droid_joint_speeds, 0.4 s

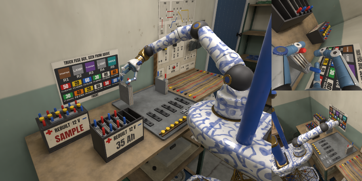R joints 27 57 47 81 29 53 -47, 613 228 279, 1 87 -49, 85 25 46, 51, tips 0 -44 145, 0 0 135, -48 28 145. Torso joints 594. Base. Camera -193 747 666, 71 -55 -45, -63 -78 -4

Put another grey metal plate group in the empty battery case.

[0.17, -0.46, 0.29, 0.64, 0.24, -0.31, 0.00, 0.75, 0.000, 0.000, 0.000, 0.000, 0.000, 0.000, 0.002, 0.003, 0.000, 0.000, 0.000, 0.000, 0.000]
